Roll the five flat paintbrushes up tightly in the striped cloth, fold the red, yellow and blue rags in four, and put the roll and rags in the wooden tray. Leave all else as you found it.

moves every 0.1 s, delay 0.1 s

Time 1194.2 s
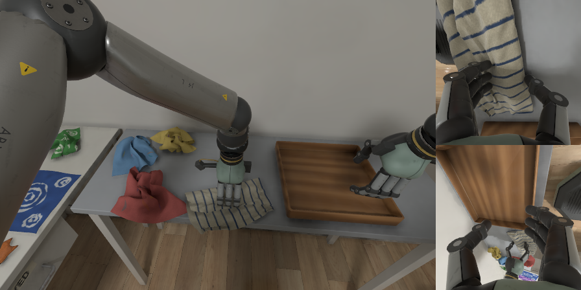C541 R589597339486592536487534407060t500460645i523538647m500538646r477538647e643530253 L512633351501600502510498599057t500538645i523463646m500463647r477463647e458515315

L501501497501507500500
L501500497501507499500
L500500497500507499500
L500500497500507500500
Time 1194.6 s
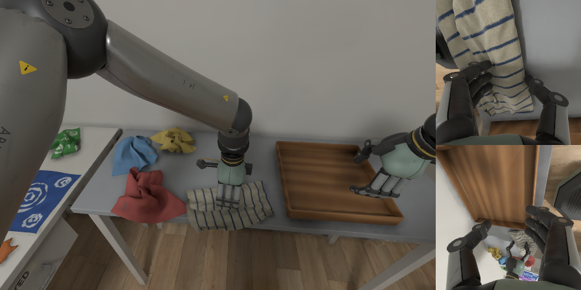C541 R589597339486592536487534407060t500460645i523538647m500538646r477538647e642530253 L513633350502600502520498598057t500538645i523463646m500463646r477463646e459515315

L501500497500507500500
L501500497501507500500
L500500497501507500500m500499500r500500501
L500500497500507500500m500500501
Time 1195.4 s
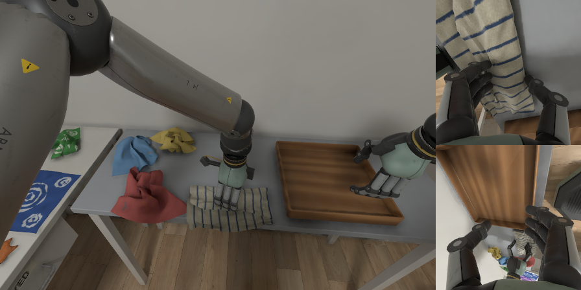C541 R589597339486592536487534407060t500460645i523538647m500538646r477538647e642530253 L514633348501600501540498591056t500538645i523463647m500464647r477464647e461513314

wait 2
Lm500499500r500498500
hold
L500500498500501499500
L500500497i500500499r500498500
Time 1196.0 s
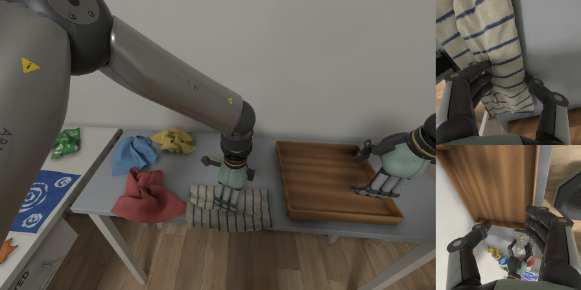C541 R589597339486592536487534407060t500460645i523538647m500538646r477538647e642530253 L514633348501600502544498590057t500538645i523464647m500464646r477464647e461513313

L500501496500501500500r500498500
L500500495501502500500
L500500495
L499500495500501499500
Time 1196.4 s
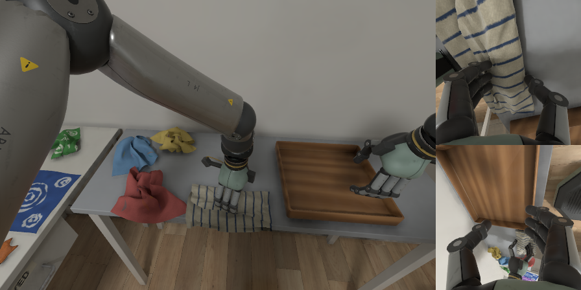C541 R589597339486592536487534407060t500460645i523538647m500538646r477538647e642530253 L515633346501600502546498589056t500538645i523464646m500464646r477463646e461513313

L499500497500501500500
hold
L499500499i500500501
Lm500500501
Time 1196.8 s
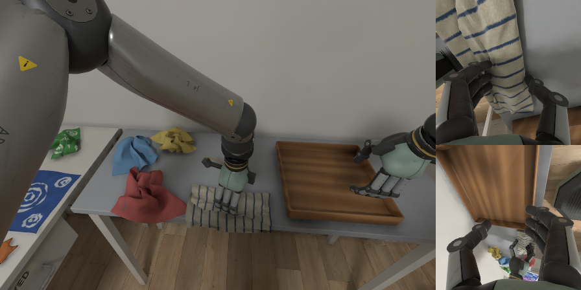C541 R589597339486592536487534407060t500460645i523538647m500538646r477538647e642530253 L515633346501600501547498588056t500538645i523464646m500464646r477463646e461512313

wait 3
Li500499500m500499500r500499501
L499500499t500503500i500496500m500495500r500495501
L499498499t500504500i500495500m500494500e497503502
L499497499r500495500e494505504
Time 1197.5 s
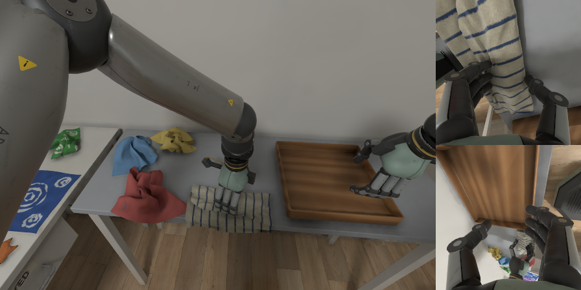C541 R589597339486592536487534407060t500460645i523538647m500538646r477538647e642530253 L515633346501600501547498588057t500538645i523463647m500463647r477462647e461512313

L499496500i500499500m500498500e495505504
L499494500m500501500r500500499e495503503
L499492499r500502500e495501501
L500489499r500502500e494500501
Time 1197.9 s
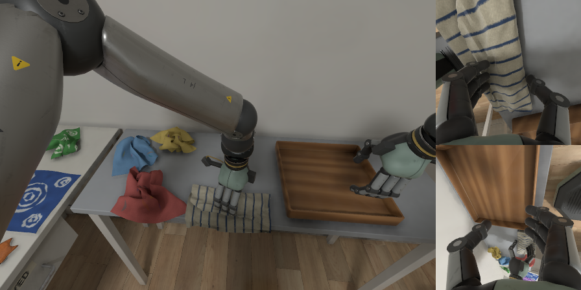C541 R589597339486592536487534407060t500460645i523538647m500538646r477538647e642530253 L515632346501600502547498588065t500541645i523460647m500459647r477458647e459513314

L500486499e492501502
L499484499e491501502
L499482499e492498500
L499484499
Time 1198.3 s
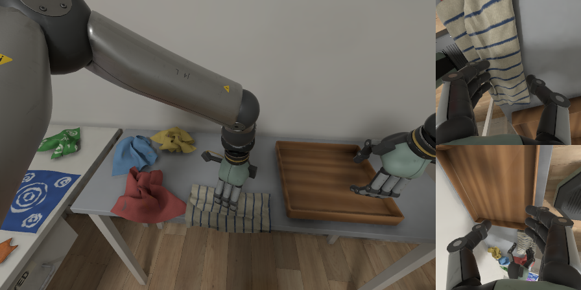C541 R589597339486592536487534407060t500460645i523538647m500538646r477538647e642530253 L515626346502600502547498588064t500542645i523460647m500460647r477460647e455513314

L499492499
hold
hold
hold
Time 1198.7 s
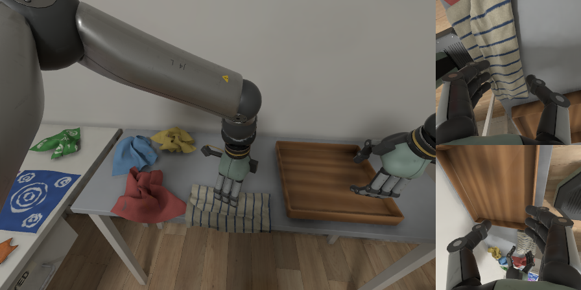C541 R589597339486592536487534407060t500460645i523538647m500538646r477538647e642530253 L515622346501600502547498588064t500542645i523460647m500460647r477460647e454512314

B496500500
B484500500
B472500500
B467500499
